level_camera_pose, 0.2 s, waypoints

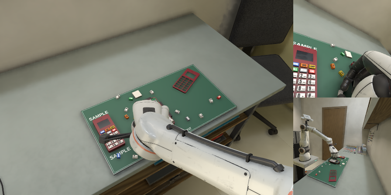R 12 678 402, 0 100 8, 0 -8 100, 0, tips 24 51 154, 26 82 157, 9 63 96, -14 58 85, -30 58 77. Base. Camera 688, 3 77 63, 100 -5 0
R503670350500600508500492600000t500500500i500500500m500500500r500500500l500500500 B500500500

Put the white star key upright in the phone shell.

R503666350500600507501493600000t500503499i500497499l501500500 B499500500
